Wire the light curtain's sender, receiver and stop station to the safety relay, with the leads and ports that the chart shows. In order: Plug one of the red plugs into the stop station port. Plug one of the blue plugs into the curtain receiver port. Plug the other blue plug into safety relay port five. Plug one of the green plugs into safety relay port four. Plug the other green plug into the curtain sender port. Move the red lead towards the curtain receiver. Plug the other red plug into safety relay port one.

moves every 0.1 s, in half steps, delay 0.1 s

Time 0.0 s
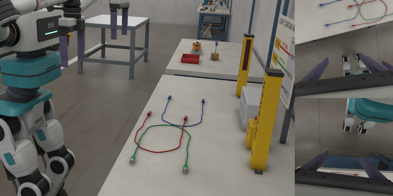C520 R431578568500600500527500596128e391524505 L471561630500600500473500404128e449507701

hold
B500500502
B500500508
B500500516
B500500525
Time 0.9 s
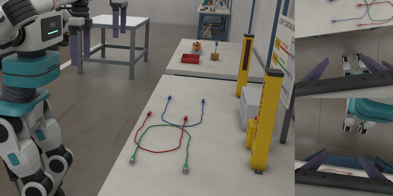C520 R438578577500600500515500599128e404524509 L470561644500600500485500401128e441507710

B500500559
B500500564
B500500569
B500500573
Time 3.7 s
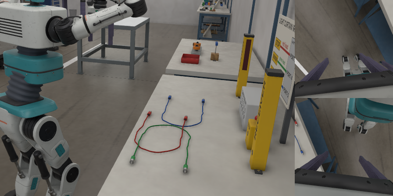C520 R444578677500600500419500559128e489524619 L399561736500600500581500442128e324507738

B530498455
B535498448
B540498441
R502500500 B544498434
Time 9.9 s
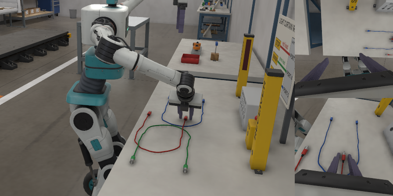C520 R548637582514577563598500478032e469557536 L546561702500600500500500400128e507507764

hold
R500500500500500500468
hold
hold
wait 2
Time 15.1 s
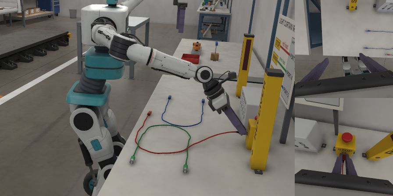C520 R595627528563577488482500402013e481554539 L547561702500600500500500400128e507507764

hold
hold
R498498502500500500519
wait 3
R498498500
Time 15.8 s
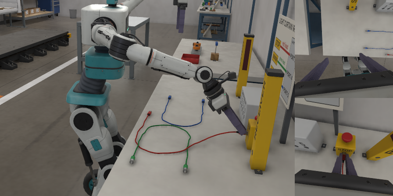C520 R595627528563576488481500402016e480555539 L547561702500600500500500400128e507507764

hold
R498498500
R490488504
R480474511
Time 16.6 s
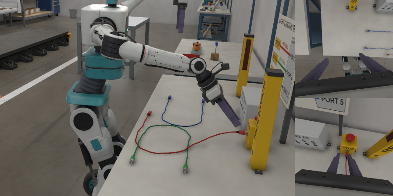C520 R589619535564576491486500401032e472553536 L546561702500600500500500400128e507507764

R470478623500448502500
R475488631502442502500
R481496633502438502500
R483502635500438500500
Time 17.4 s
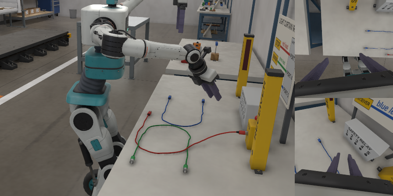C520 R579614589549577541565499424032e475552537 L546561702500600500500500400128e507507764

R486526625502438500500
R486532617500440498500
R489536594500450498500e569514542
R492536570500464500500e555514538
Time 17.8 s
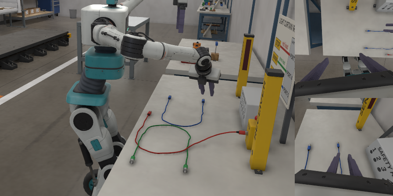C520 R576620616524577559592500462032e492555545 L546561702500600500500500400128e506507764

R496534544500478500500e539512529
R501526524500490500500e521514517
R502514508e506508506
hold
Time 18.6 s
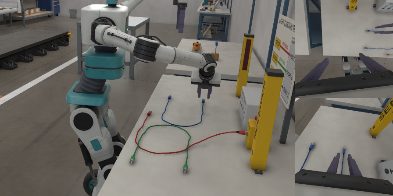C520 R575627628513577563598500480032e502558551 L546561702500600500500500400128e507507764

R502502510
R505508522
R507518536500498500500
R509524542
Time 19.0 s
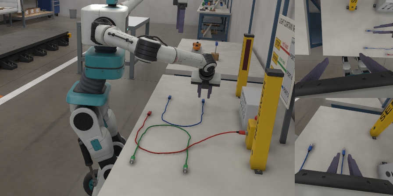C520 R575629631513577563598500480032e503558552 L546561702500600500500500400128e507507764

R509530540
R505534530
R505528518
R500520506
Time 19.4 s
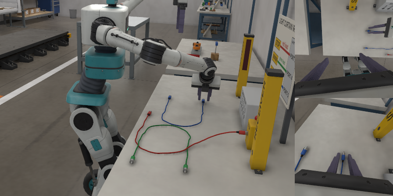C520 R577635639512577563598500481032e508561557 L546561702500600500500500400128e507507764

R500510502
hold
hold
R500500500500498500468
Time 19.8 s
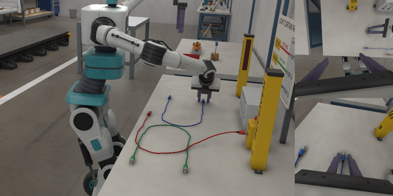C520 R577637639512577563598500481032e509563558 L546561702500600500500500400128e507507764

hold
hold
hold
hold
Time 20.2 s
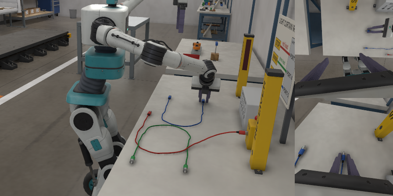C520 R577637639512577563598500482014e509563558 L546561702500600500500500400128e507507764

hold
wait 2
R500484496
R500464488500502500500
R499448464500506500500
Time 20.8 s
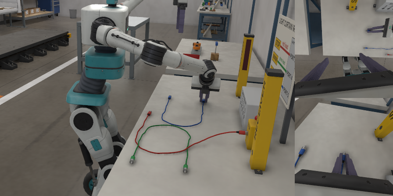C520 R577636639512577563598500482013e509562558 L547561702500600500500500400128e507507764

R496442440500510500500
R495446414500518500500
R494456394500524500500e432472446
R496466384500530500500
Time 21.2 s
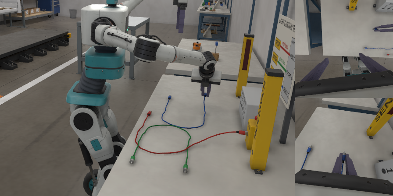C520 R577624627518577562596499473013e500557550 L546561702500600500500500400128e507507764

R496474382500534502500
R496480380500536502500
R498484378500538500500
R498488378500540500500
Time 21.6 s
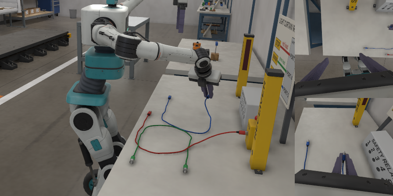C520 R575618600532577555586500450013e483554540 L546561702500600500500500400128e506507764

R498490376500540500500
R498492374500542500500
R498496374498544502500
R498498374498544502500
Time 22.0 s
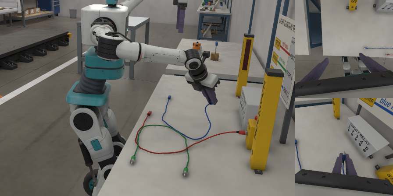C520 R575615573548576543567500425013e468554535 L546561702500600500500500400128e506507764

R498500374500544500500
R500502372500544498500
R500504372498544500500
R500506372498544500500
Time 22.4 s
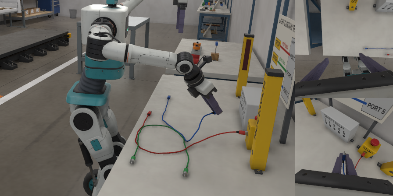C520 R574615545559577525538500408013e460554534 L546561702500600500500500400128e506507764

R500508372498544500500
R502512374500542500500
R508516376500540500500
R516524385498536500500e540500505
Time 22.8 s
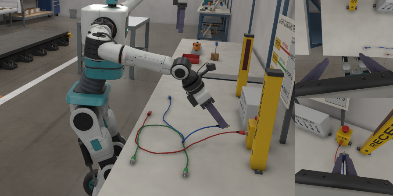C520 R574617516564577505506501400013e459555534 L546561702500600500500500400128e506507764

R525530401498532500500e556498508 Le498496502
R532532431498522500500
R535528461
R529524483498502500500
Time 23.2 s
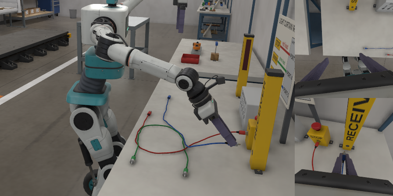C520 R578623495563577490484501401013e471555536 L546561702500600500500500400128e506507764

R522514495
R512506500
hold
R500500500
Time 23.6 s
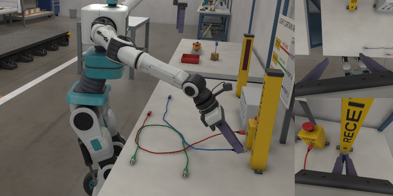C520 R583626492563577489483500402013e478557538 L546561702500600500500500400128e506507764

hold
hold
R510500498
R518500495
R518500497
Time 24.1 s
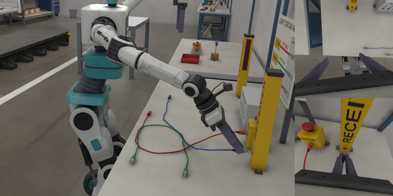C520 R584626492563577489483500402013e479557539 L546561702500600500500500400128e506507764

R514500498
R512500496
R516498497
R518498497
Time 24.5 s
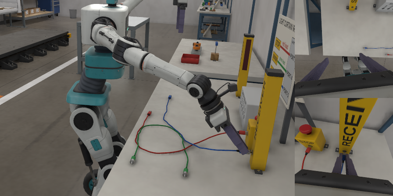C520 R587626491563577489483500401013e484558541 L546561702500600500500500400128e506507764

R522498495
R524498495
R526498495498502496500
R520498497
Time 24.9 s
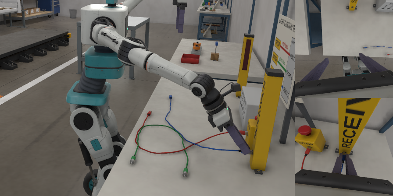C520 R589626491562578490483501401013e489560543 L546561702500600500500500400128e506507764

hold
hold
R510498498
R504498500
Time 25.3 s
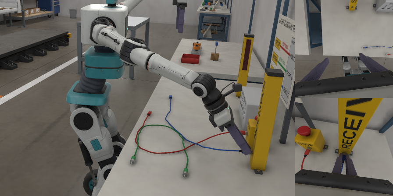C520 R589626491561578490483500401013e490560544 L546561702500600500500500400128e506507764

R500498500
R498498502
hold
hold
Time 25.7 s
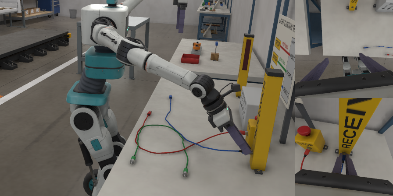C520 R589627491563577488482500402013e487559542 L547561702500600500500500400128e506507764

R498498502500500500519
hold
hold
hold
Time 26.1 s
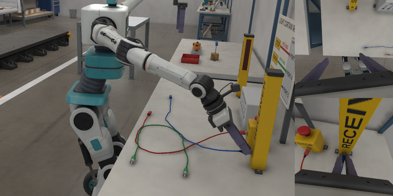C520 R589627491563577488482499402019e486559541 L547561702500600500500500400128e506507764

R498498500
R490488504
R478476513
R467466527500498500500
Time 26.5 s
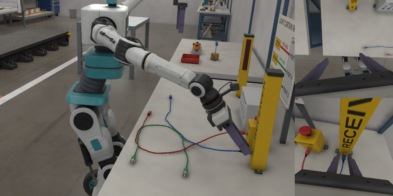C520 R588625492563577488482499402032e484558540 L547561702500600500500500400128e506507764

R458462549502492500500
R451464576502482500500
R449470598500472500500
R452476612500466500500
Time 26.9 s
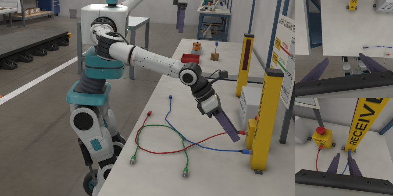C520 R579617502564577492489500401032e467554535 L546561702500600500500500400128e506507764

R456484618502464500500
R458488620502462502500
R460494621502458502500e462510501
R462496623502458502500e470510503
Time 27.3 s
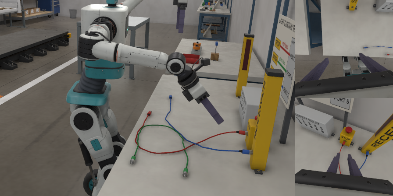C520 R569613527564577508514499401032e452554534 L546561702500600500500500400128e506507764

R460500623502458502500e478506503
R462500623502456500500e486502502
R462502623502456500500e496504502
R462506623502456502500
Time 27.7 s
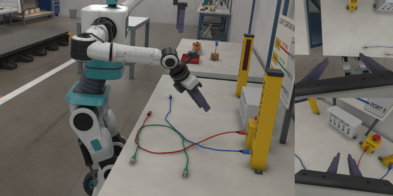C520 R561613554558577528544499410032e447556534 L546561702500600500500500400128e506507764

R462506623502456502500
R464508621502456500500
R464508621502456500500
R464510621500456502500
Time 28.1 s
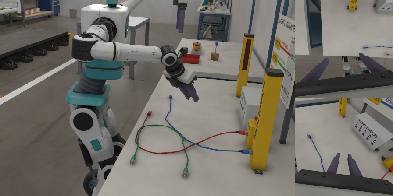C520 R552614581546577545571499429032e449555534 L546561702500600500500500400128e506507764

R464512619500456502500
R464516617502456500500
R464518617502456500500
R464522613502456500500e583490513 Le500500500
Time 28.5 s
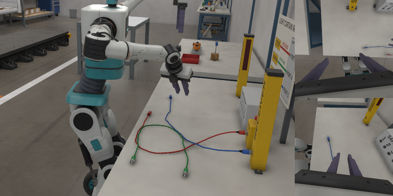C520 R545617608528577557590499457032e460554534 L546561702500600500500500400128e506507764

R468526607500458500500
R475528589500464500500
R478532569502472500500
R487528542502482500500
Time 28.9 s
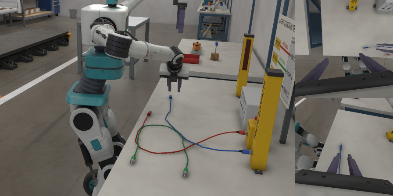C520 R538622631509577563599500487032e479553538 L546561702500600500500500400128e506507764

R495522524500492500500
R498512510
R500504502
hold
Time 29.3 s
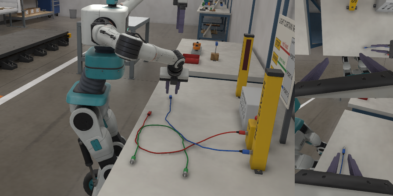C520 R536627638503577564600500495032e486554541 L546561702500600500500500400128e506507764

hold
hold
R500504510
R501508522
R499516536
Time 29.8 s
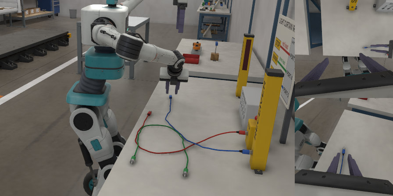C520 R536628639503577564600500495032e486554541 L546561702500600500500500400128e506507764

R501524542
R501530538
R501532528
R501528516e520502513
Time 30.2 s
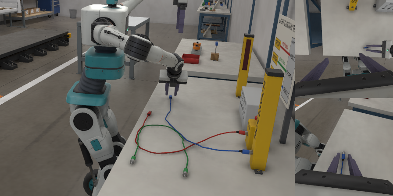C520 R536634647503577564600500495032e494556545 L547561702500600500500500400128e506507764

R500520506
R502510502
hold
hold
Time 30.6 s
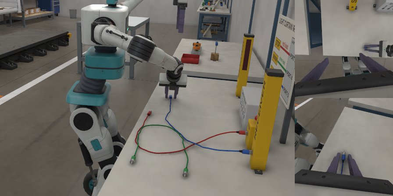C520 R537637649503577564600500495032e497557547 L546561702500600500500500400128e506507764

R500500500500500500468
hold
hold
hold
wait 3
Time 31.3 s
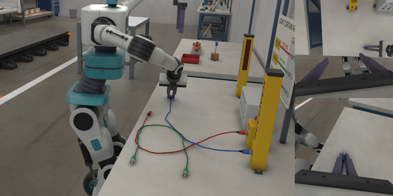C520 R537637649503577564600500495014e497557547 L546561702500600500500500400128e506507764

hold
R500484498
R504466494
R511448482500506500500
R523438465500516500500
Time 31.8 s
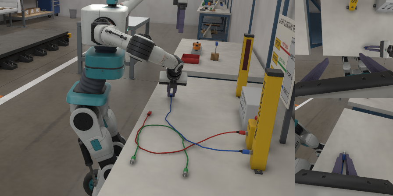C520 R537634648503577564600500495013e496555547 L546561702500600500500500400128e506507764

R540440443500530500500
R553448424500542500500
R559458414500550500500
R561472410500554500500
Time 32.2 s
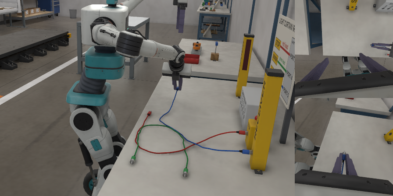C520 R545621636517577562596500473013e484552540 L546561702500600500500500400128e506507764

R561482412500556500500
R559488414500556500500
R557492416498554500500
R555494416498554500500
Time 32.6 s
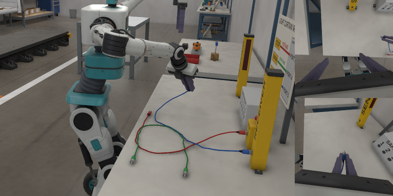C520 R558616617541576550577500436013e473552536 L546561702500600500500500400128e506507764

R555498416500556500500
R555500416500556500500e500494502
R555504416500556500500e512490504
R557508416498556500500
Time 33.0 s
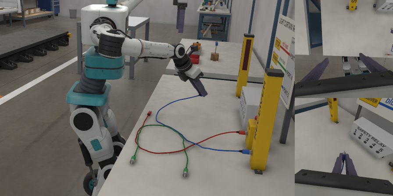C520 R570616598557577529545500411013e471551536 L546561702500600500500500400128e506507764

R559514416498556500500
R561520418500556500500
R563528426500550498500
R562534440498540498500
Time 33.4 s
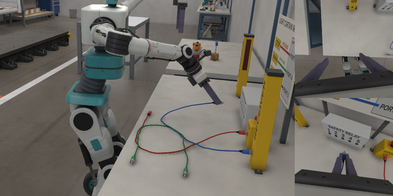C520 R583618579564577503504500400013e478550538 L546561702500600500500500400128e506507764

R551532460498524500500
R539526481500512500500
R528520491
R518512497
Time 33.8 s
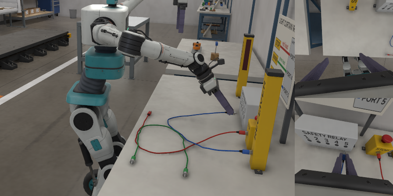C520 R595625570563577489483500401013e489552543 L547561702500600500500500400128e506507764

R508506500
hold
hold
hold
hold
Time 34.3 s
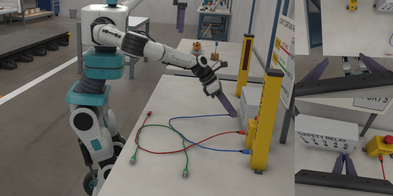C520 R597627569563577489483500401013e491552544 L546561702500600500500500400128e506507764

R502500498
R506500496e506494504
R510500498e508490506
R512500498e506496504
R512500498
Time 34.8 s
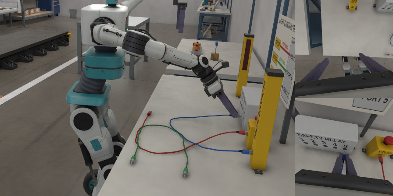C520 R599627569563577489483500401013e492551544 L546561702500600500500500400128e506507764

R512498498
R512500498
R514500498
R518498497
